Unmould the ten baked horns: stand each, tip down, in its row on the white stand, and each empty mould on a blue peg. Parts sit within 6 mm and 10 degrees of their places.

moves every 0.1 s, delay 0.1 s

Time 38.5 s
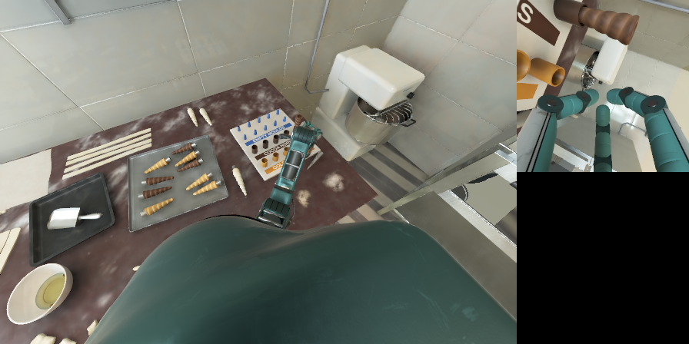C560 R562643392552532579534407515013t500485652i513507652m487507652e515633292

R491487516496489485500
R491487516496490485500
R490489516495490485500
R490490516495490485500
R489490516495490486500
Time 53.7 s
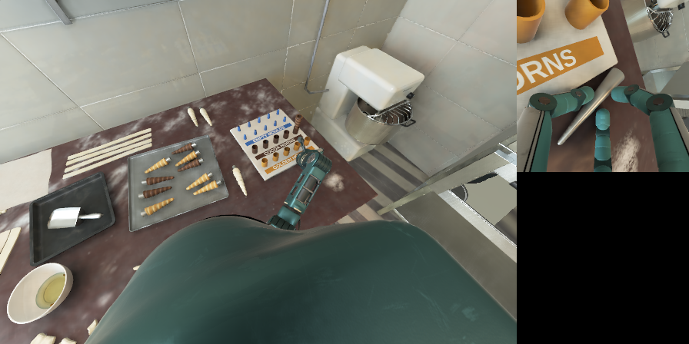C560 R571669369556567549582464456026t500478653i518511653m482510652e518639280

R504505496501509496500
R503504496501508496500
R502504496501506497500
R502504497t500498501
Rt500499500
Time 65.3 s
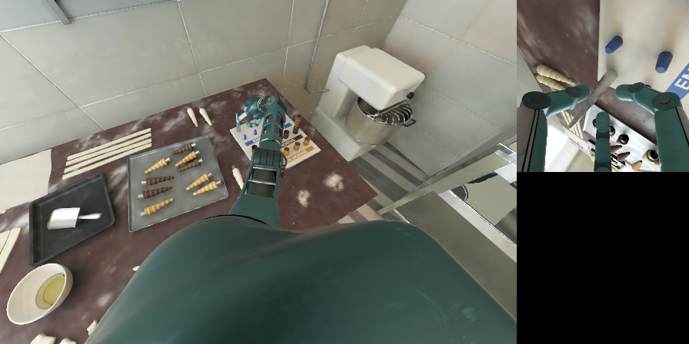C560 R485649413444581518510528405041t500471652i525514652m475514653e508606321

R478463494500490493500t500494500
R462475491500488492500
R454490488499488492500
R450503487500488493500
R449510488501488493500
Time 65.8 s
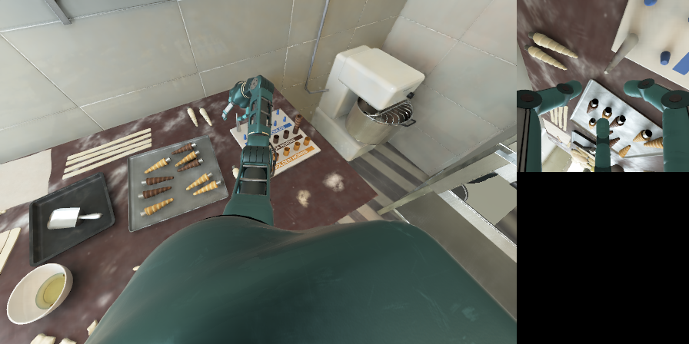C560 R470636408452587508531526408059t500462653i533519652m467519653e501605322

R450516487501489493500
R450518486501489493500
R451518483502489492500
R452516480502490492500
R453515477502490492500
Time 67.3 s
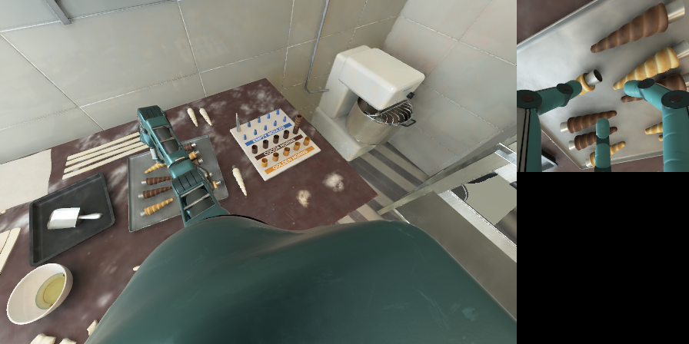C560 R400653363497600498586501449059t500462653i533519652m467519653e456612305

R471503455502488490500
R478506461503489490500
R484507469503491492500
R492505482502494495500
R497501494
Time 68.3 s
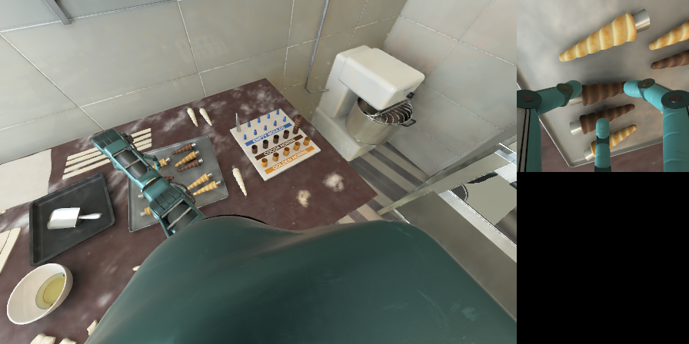C560 R388658343515599504593488466059t500462653i533519652m467519653e445614293

R500521500500501501500
R500518500
R500514500t500503500i498499500m503498500
R501508500t500505500i496498500m505497500
R501504499t500505500
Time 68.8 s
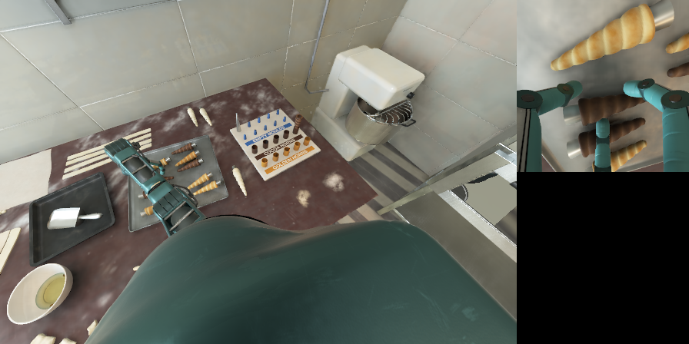C560 R388668343514599504593488465056t500464653i532518652m468518653e446616292

R501501498t500504500i496498500m503498500
R500501498t500504499i496498499m505497498
R500501499t500507498i491495498m509495497
Rt500502500i499499500m502499500
Rt500498501m498501501
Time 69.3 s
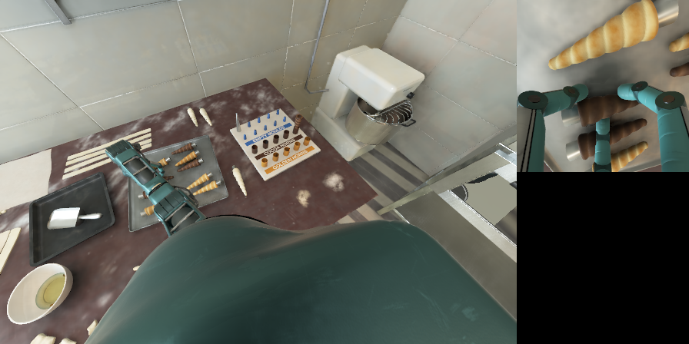C560 R388669342514599504593488465040t500472651i525514651m476514651e446617291

Rt500501500i499499500m503498499
Rt500504499i493496498m508496498
Rt500508497i489494496m511493496
hold
Rt500506498m511494496
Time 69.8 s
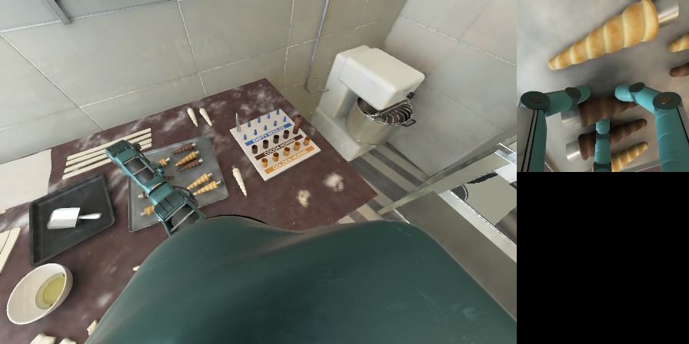C560 R388669342514599504593488465036t500474651i522513651m476514652e447617291

Ri493496498
Ri494497498m511493495
R500498500i494497498
R500488500i494497498
R501477502500500501500
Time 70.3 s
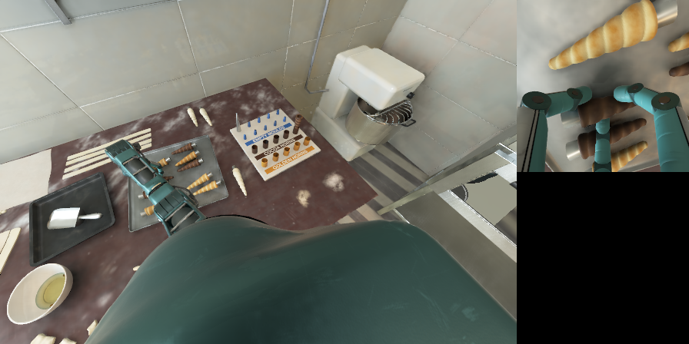C560 R389668342514599504593488465033t500476650i521512651m477513651e447617291

R506472512500501505500i493497498
R512473523499503510500i493497498
R519477534499504514500i493498498
R525481541500504515500i493498498
R530484544500505515500i493498497
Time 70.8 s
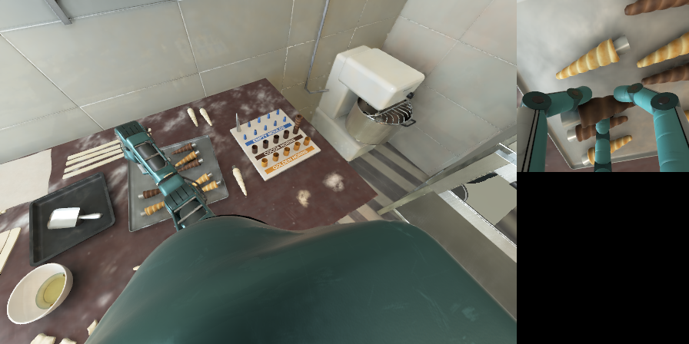C560 R394655353498600503592503461033t500476650i521512651m477513651e452617296

R532485543501505515500i493498497
R536487542502506515500i493498497
R538489540502506514500i493498498
R541491537502507514500i493499498
R542493535502507514500t500503500i493499498
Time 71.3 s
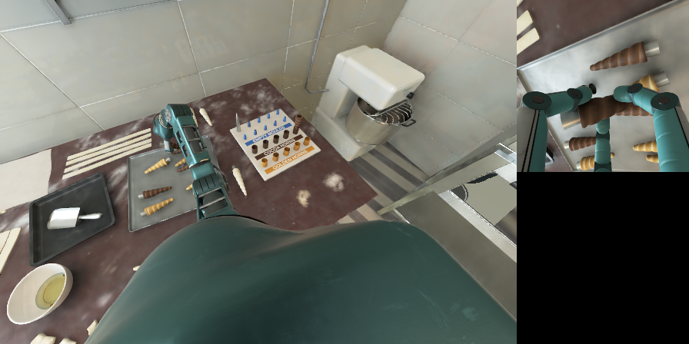C560 R412647376472596507583528453033t500476650i521512651m477513651e468618306

R544494533503508514500i493499498
R546493531504508513500i493499497
R548493527504509513500i493499498
R549494525504510513500i493499497
R550494522504510513500i493499498
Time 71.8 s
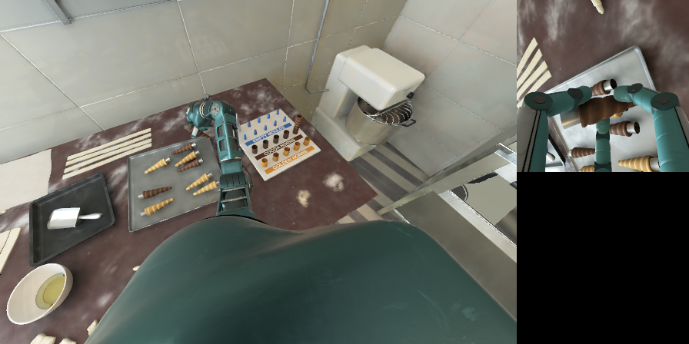C560 R436643393451585519565550443033t500476651i521512651m477513651e485621309

R551493520504510513500i493499497m511493495
R553493517504510512500i493500498
R553493514504511512500i493500498
R553493510504511511500i493500498
R553494508504511511500i493500498
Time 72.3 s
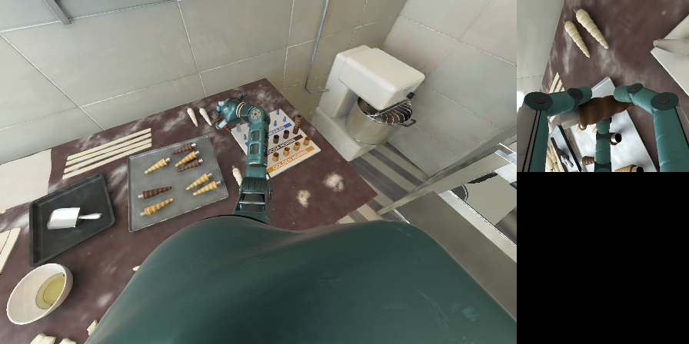C560 R463639403438570536540567438033t500476651i521512651m477513651e500624307

R554495506504511510500i493500498
R555495505504511510500i493500498
R555497503503511510500i493500498
R555498502503511510500i493500498
R554498500503511509500i493500498
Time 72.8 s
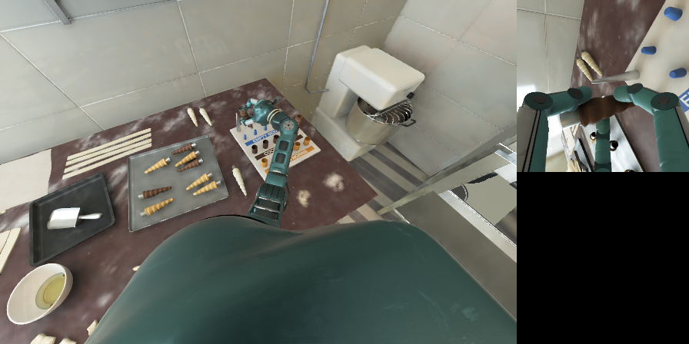C560 R493636406435554553513577437033t500476651i521512651m477513651e512627302

R554498499503511509500i493500498
R555499498503512509500i493500498
R555500497502512510500i493501498
R553501497502513511500i493501498
R550502497503513510500i493501498
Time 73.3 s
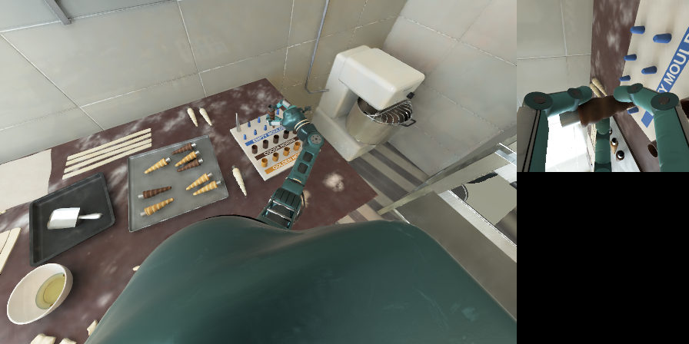C560 R522635405439540569485579441033t500476651i521512651m477513651e522627298

R542505496502513510500i493501498
R534506496502511509500i493501498
R519504498501507505500t499502499i493501498
Rt499502499i493501498
Rt499502499i493501498
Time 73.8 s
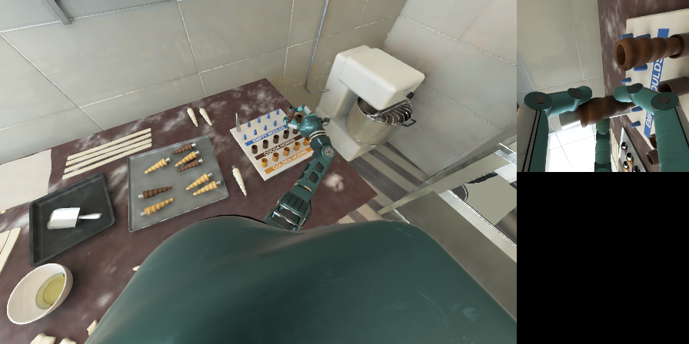C560 R540637404448529580464578449033t500476651i521512651m477513651e527627294

Ri493501498
Ri493501498m511493495
Ri493501498
R499502500i493502498
R499505500i493502498m511493496
R499509500499500501500i493502498m511493496
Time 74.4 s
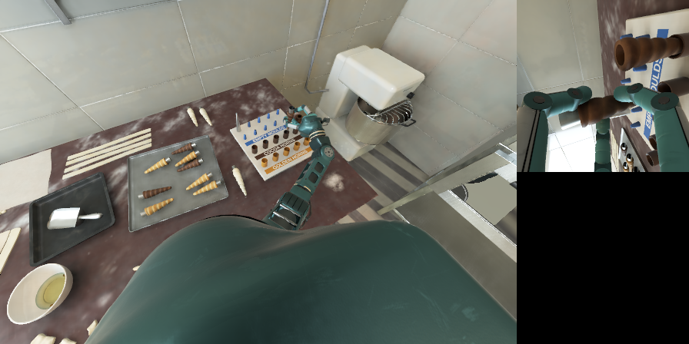C560 R540638404448529580464578448033t500476651i521512651m477513651e527628294

R499514500i493502498
R499520500500500500500i493502498m511493495
R500524500i493502498m511493495
R500522500i493502498m511493495
R500516500i493502498m511493495
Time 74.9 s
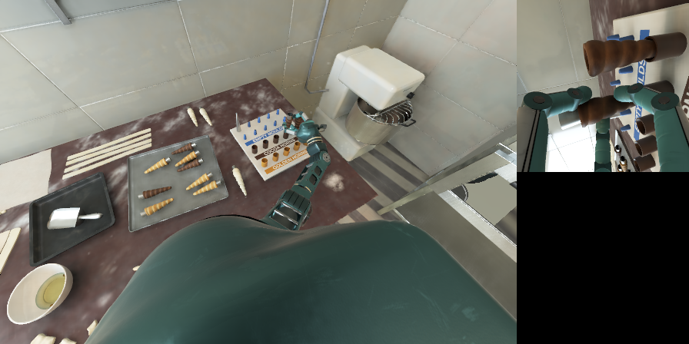C560 R540647404448529580464577448033t500476651i521512651m477513651e528626295

R500510499i493502498m511493495
Ri493502498m511493495
Ri493502498m510493495
Ri493502498m510493495
Ri493502498
Rt500501499i496501499m505497498
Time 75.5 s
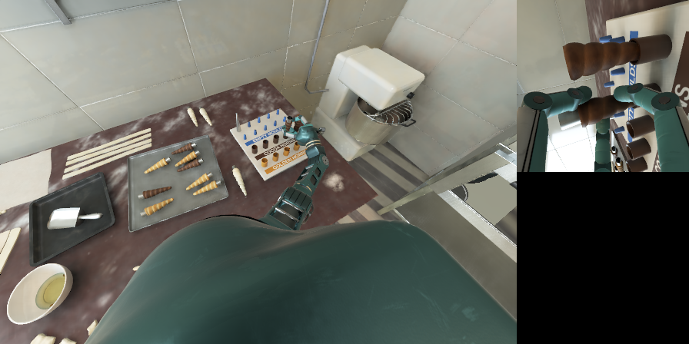C560 R540651404448529580464577448033t500476651i521512651m478513651e529624297

Rt500499500i500500501m500500501
Ri501501500m499500500
Rt500498501i502501500m499500500
Rt500497500m499500499
Rt500497500i503502500m499501499
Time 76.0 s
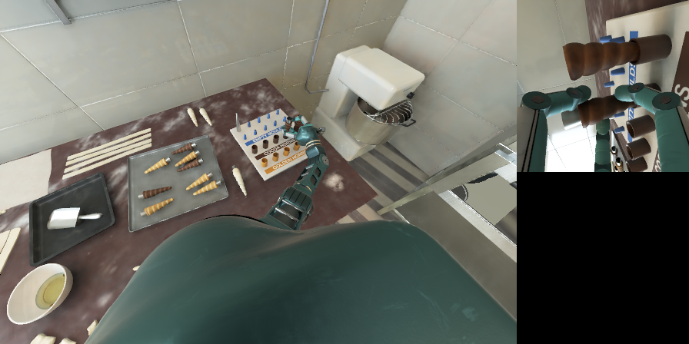C560 R540651404448530580464577448037t500474651i523513651m475514652e529624297

Rt500491500i507504500m494504500
Rt500492501i507504501
hold
Ri503502501m498501501
R503496497
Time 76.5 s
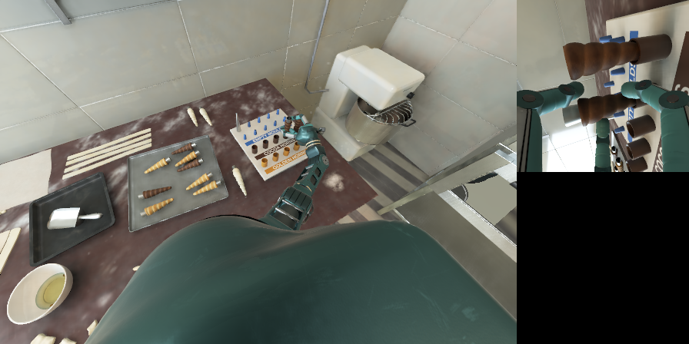C560 R540651404448529580464577448053t500465652i530517652m469518652e529624297

R508489490t500499500
R512482483501500498500t500504500i496498500m504498500
R512478480502499496500
R509480484504499492500t500504500i496498500m504497500
R504485490505499487500t500501500i499499500m502499500
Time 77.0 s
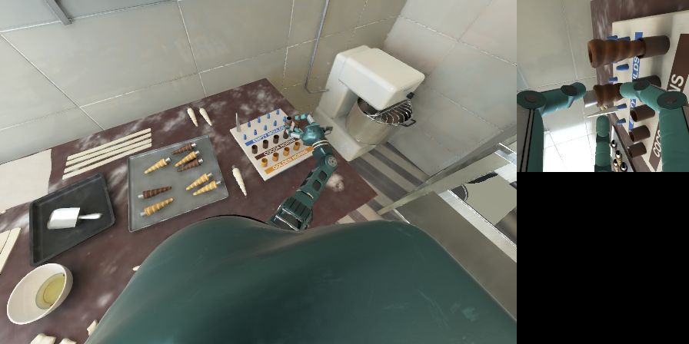C560 R544643397449530580467580449048t500468652i528516652m472516652e529629291

R499490495506498484500t500504499i494497498m506497498
R496491498506498483500t500501500i499500500m501499500
R494493500507498483500t500503499i496497499m505497499
R492493501507498483500t500500501i501501501m499500501
R491494505506499484500t500501500i498499500m502499500
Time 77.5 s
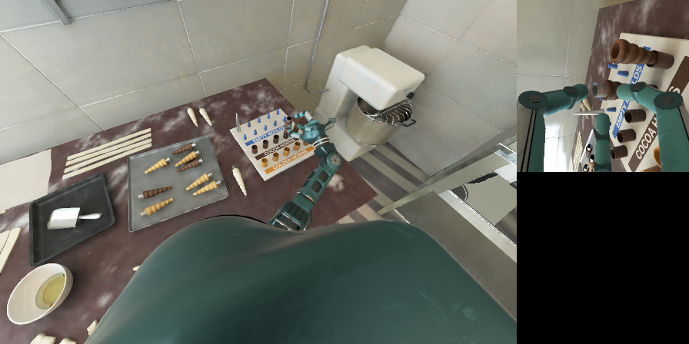C560 R543638395456535583495591459039t500471652i524514651m476514652e527631288

R490495511505499485500t500499501i502501501m498501501
R490497515504499488500
R491500516503499493500
R493502513
R497501507500500499500
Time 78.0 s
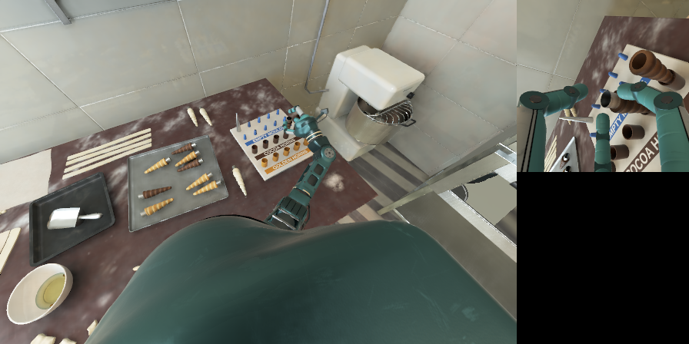C560 R539637402463537585515593466042t500470653i525515652m475514653e526630291

hold
hold
R499500501t500503500i498499500m503499500
R499501502t500509500i493496500m507496500
R499501502t500512500i490494500m510494500
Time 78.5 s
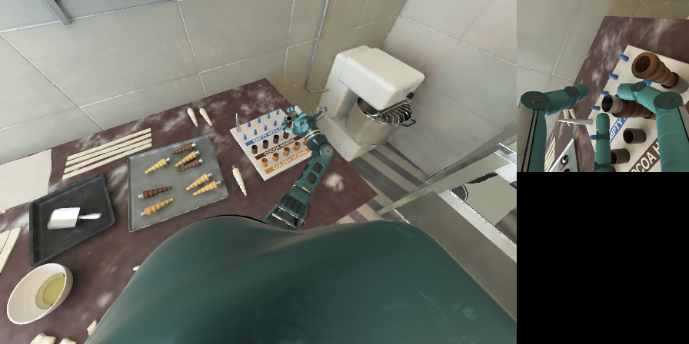C560 R538637403463538585515593465039t500472653i525514652m476514653e526629293

Rt500503499i497498499m504498499
Rt500505498i492496497m508495497
Rt500507496i489494494m511494494
Rm511494495
hold
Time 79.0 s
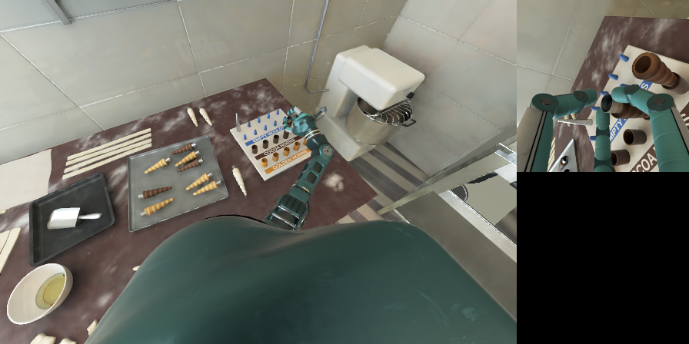C560 R538637404463538585515593465020t500485650i518510652m483510652e526629293

Rt500501500
hold
R500499500
R500490500
R500479500
R500465500
R500454500
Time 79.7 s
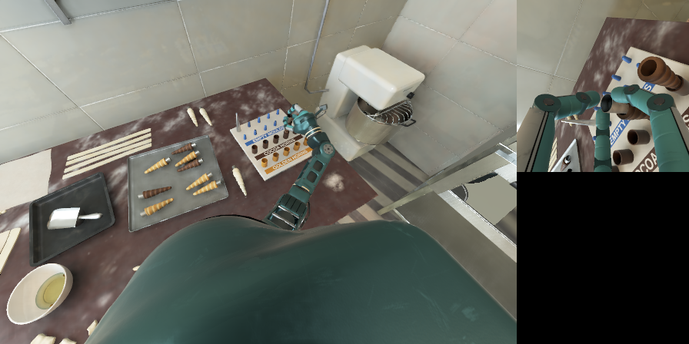C560 R538633404463538585515593465019t500487649i518510652m483510652e526629293

R500449497
R499452493
R499470479498499498500
R499490464495499497500
R499507454494499497500
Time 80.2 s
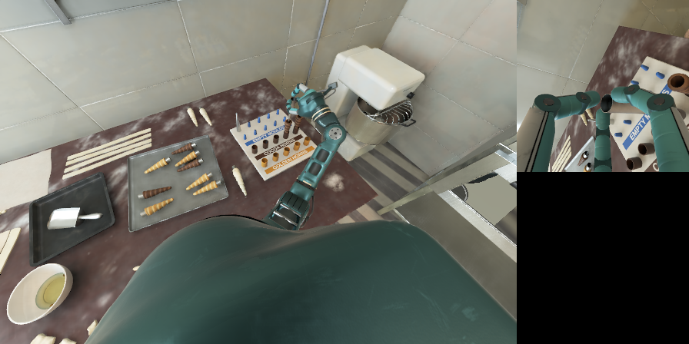C560 R538610399463539584516592464019t500487649i518510652m483510652e527628293

R498515450494499498500
R497520450494499498500
R496521450494499497500
R496522450494499497500
R496522450494499498500
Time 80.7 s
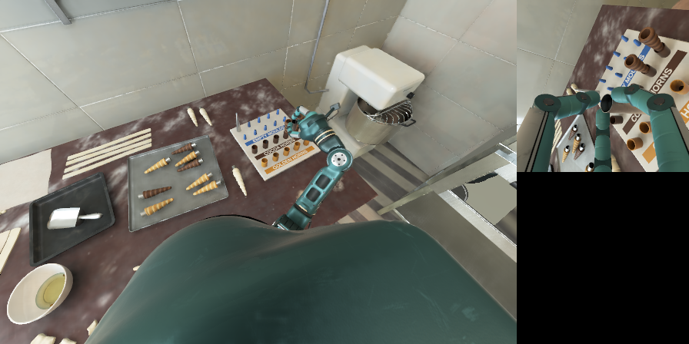C560 R537618374465550579521586455019t500487649i518510652m483510652e523638278

R495521450494499498500
R494521451493499497500
R494521451493500497500
R493521450493500498500
R492521450493500498500
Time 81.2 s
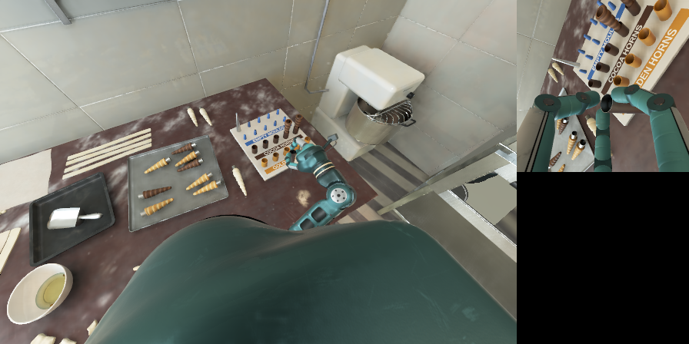C560 R534629347468561573525580445019t500487649i518510652m483510652e514645261

R492522451493499497500
R490523453492500497500
R488525458491500497500
R487527477492500497500
R486529498495500498500
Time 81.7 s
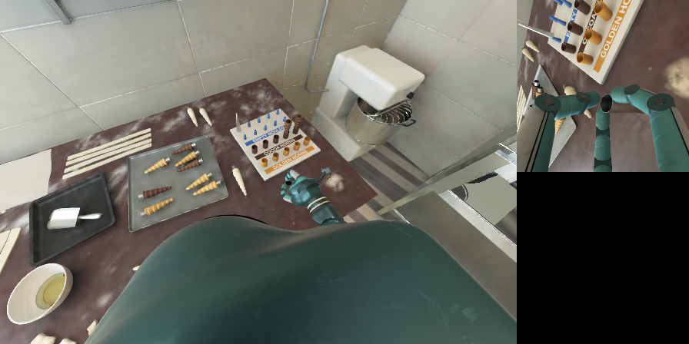C560 R529641321472571564528570434019t500487649i518510652m483510652e500648249

R486531516497499499500
R487533524
R490534524
R492535519
R495530512t500502500i495497499m505497498
